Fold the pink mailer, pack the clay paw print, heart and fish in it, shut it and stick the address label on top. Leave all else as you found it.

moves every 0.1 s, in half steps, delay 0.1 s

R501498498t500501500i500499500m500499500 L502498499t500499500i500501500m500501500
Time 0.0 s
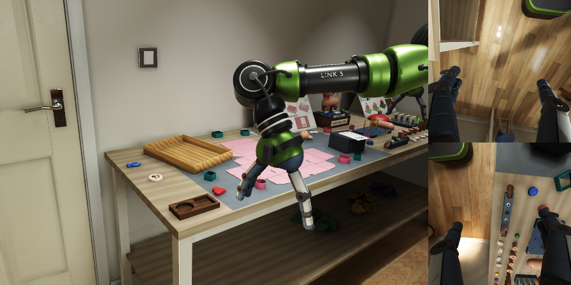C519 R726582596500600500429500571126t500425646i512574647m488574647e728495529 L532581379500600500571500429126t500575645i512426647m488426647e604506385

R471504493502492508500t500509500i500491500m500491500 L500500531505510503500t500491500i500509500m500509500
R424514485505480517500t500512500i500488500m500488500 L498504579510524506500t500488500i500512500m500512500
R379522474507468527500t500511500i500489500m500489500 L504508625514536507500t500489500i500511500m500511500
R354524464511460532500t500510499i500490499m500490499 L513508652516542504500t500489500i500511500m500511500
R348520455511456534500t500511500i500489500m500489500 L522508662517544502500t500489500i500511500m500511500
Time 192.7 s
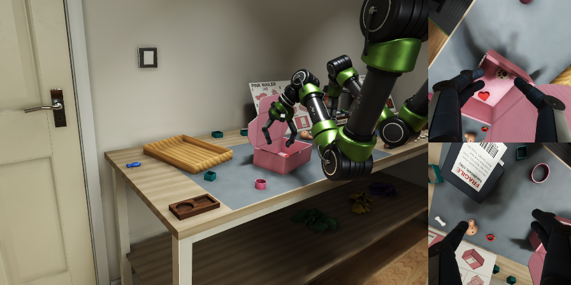C519 R633580585500600504468504405108t500437646i512562647m488562647e667577507 L564594517503600506403502522050t500534645i512466646m488467647e592581439

R469362477515466500500t500511500i500489500m500489500 L489472340521466484500
R474362472516466500500t500511500i500488500m500488500 L463492352526458483500
R479370468516468500500t500511499i500488497m500489497 L438514376532450481500
R487406473513476501500t500511495i500488493m500489493 L414542425537448482500
Rt500511489i500487486m500488486 L400564474535448485500
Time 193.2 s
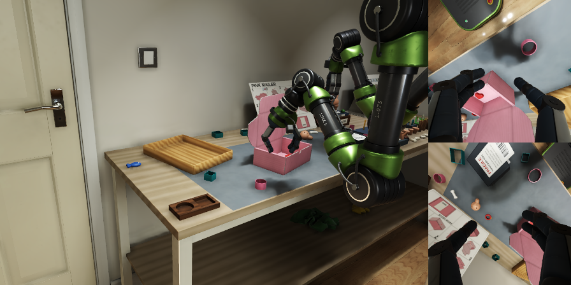C519 R627553580498599515490515402074t500453645i512544645m488544645e658572515 L557591489510596526401511497050t500534645i512466646m488467647e597584412

Rt500513485i500489487m500488487 L393584511531454486500
R502494499t500507494i500501500m500499500 L398590529526460487500
Rt500508497i500496499m500495499 L424570526518472491500
Rt500502498i500500499m500500499
Rt500506497i500493496m500494496
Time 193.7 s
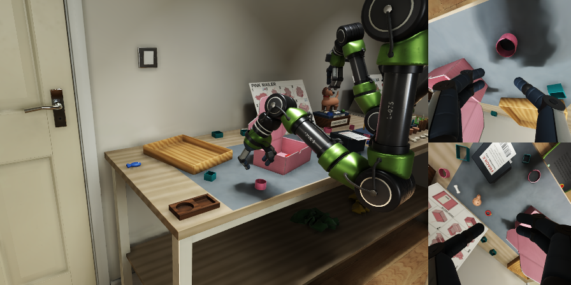C519 R626549579497599517494517402048t500468634i512533636m488533636e656570517 L539606491510588546407524473050t500534645i512466646m488467647e602583408

Rt500511495i500491496m500492496
Rt500497500i500502500m500502500 L500500500
Rt500496499i500502498m500502498
hold
hold
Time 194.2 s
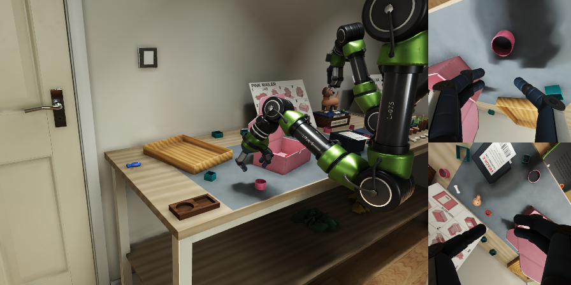C519 R627549579497599517494517402043t500469631i512530632m488530632e656570517 L538607492509588547407524472050t500534645i512466646m488467647e602583408

Rm500500499
L502500499
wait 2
B500504504
B501516514
B501532527
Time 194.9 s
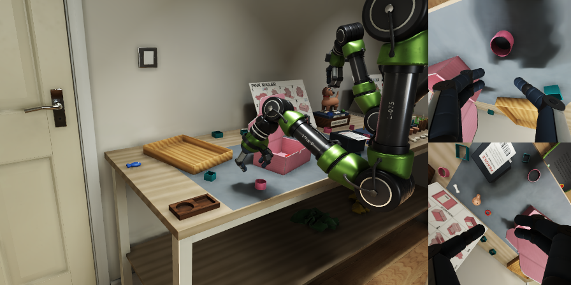C519 R625549578496599517495516401045t500468630i512530631m488530631e655570516 L537607491508588547407524471050t500534645i512466646m488467647e602583408

R489496490501500498500 B501544537
B500548541
R494496491 B500544537
B501532527
B501515513
